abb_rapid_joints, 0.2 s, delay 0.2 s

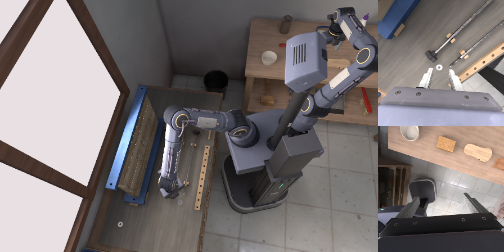R joints 9 -1 -4 98 -20 79 -10, 354 -371 400, 0 0 -100, 0 -100 0, 110. L joints 94 34 -38 96 44 47 -132, -153 579 130, 0 -1 -100, 34 -94 1, 40. Torso joints 594. Base. Camera -492 437 1517, 46 0 -89, -19 -98 -9
T_ROB_R: MoveAbsJ [9.2,-1.2,-4.4,98.0,-19.9,79.1,-10.5], vmax, fine, tool0;
T_ROB_R: g_MoveTo 110.0;
T_ROB_L: MoveAbsJ [93.7,33.6,-37.9,96.1,44.0,47.4,-131.9], vmax, fine, tool0;
T_ROB_L: g_MoveTo 39.9;
Set_torso [594.2];
Set_base [0.0,0.0,0.0];

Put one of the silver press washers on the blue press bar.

T_ROB_L: MoveAbsJ [102.4,39.0,-31.7,93.5,46.9,44.2,-149.0], vmax, fine, tool0;
